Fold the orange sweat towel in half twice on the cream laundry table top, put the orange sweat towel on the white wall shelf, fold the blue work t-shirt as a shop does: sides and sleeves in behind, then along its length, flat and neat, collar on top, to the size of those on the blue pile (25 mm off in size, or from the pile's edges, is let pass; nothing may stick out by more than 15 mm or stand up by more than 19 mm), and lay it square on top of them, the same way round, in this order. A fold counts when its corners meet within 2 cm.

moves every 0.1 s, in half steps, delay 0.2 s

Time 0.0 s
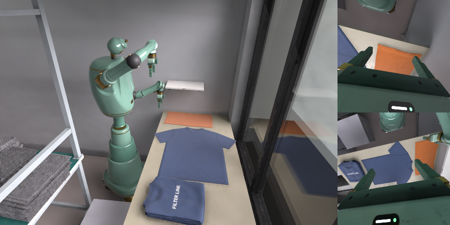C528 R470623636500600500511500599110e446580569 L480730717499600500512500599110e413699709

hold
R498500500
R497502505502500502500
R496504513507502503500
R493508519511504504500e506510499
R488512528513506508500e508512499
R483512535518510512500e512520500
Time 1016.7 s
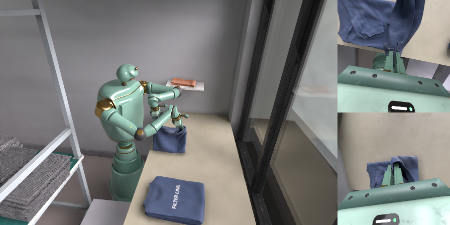C528 R531718588541587528499531405005e455695532 L483712594520598501484504401006e519664649

R487500455498510500500 L490500471498510500500e492514475 B500501524
R487498453498510500500 L490498471500510498500e492512471 B500501525
R489498453500508500500 L490498471500510498500 B499501525
R487500453500508500500 L490500471500510500500 B499501525
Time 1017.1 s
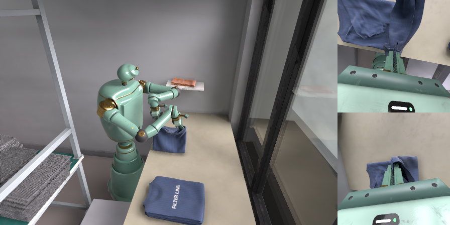C528 R532718588541587527499530405005e458696529 L483712594520598500483504401006e515666652

R487500453500510500500 L489500469500510500500 B499501525
R489500453500510500500e480508471 L491498469500510500500 B499501524
R487500453500510500500e480508473 L492498471498510500500 B499502524
R487498453500510500500 L490498471498510500500 B499502525
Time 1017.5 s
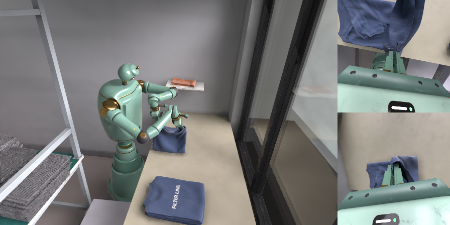C528 R532718588541587528500530405005e460697526 L483712594520598501483504401006e511667654

R487500455500510502500 L490500471500510500500 B499501525
R487500455500510502500 L490500471500510500500 B499501524
R487498455500510500500 L489500469500508500500 B499501523
R490498457500510500500 L490498471500508500500 B499501523
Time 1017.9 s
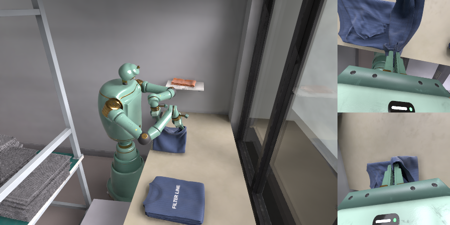C528 R531719588540587528499531405005e463698524 L483712594520598500483504402006e506669657

R490500457498508500500 L490498473500510500500 B499501523
R488500459498508500500 L492500475498510500500e491514477 B499501522
R488500459500508500500 L492500475498508498500e491514477 B499501521
R488498461500508500500 L490498475500508498500e493510477 B499501521
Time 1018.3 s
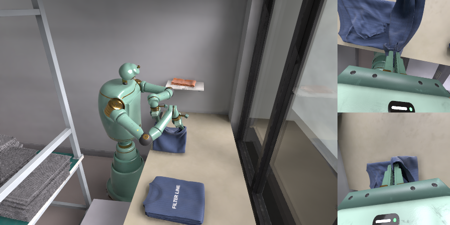C528 R531718588541587527499530405005e465697522 L483712594520598500483504402006e502670659

R491498463500508500500 L490498475500508500500 B499501520
R491498465500508500500 L493500477500508500500 B500501519
R491500467500506500500 L493500479500508500500 B500501518
R491500469500506500500 L495500480500506500500 B499501517
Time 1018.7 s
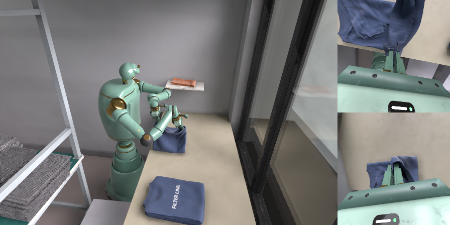C528 R531718588541587527499530405005e467697520 L483712594520598500483504402006e498672660

R492500471500506500500 L493498481498506500500 B499501516
R492498473500506500500 L491498483498506500500 B499501514
R494498475500506500500 L494500485500504500500 B500501513
R495500477500506500500e488504488 L494500485500504500500 B500500513
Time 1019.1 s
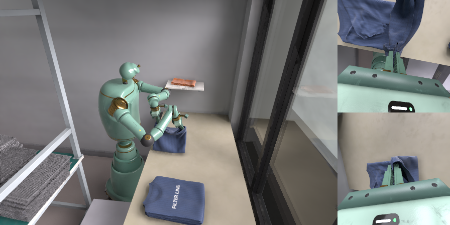C528 R531718588541587528499531405005e468697519 L483712594520598500483503401006e494673662

R495500480e488504490 L496498486500504500500 B499500511
R493500481498504500500 L496498488500504500500 B499501510
R494498485 L495498491500504498500 B500501509
R496500488500502500500 L497500492 B500500507
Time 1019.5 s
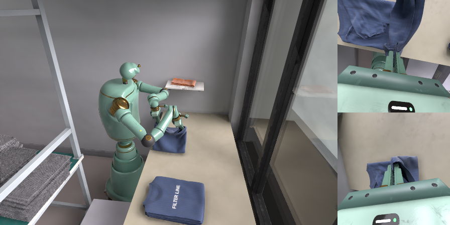C528 R531718588541587527499530405005e469697519 L483712594520598500484504401006e492673662

R499498490 L499500492500502500500 B500500505
R497498490500502500500 B500500504
R497498494 L498498498 B500500503
L498498498
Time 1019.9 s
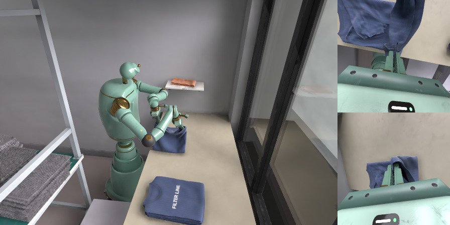C528 R531718588541587527499530405005e470697518 L483712594520598500484504401006e491673662

hold
hold
hold
hold
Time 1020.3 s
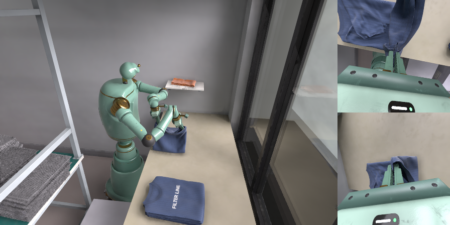C528 R531718588541587527500530405005e470697518 L483712594520598500484504401006e491673662

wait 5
R501502506 L499502508500498500500
R502504514 L500506516
R503506524498500502500 L500510526500496502500
R504508530 L499512535501494504500
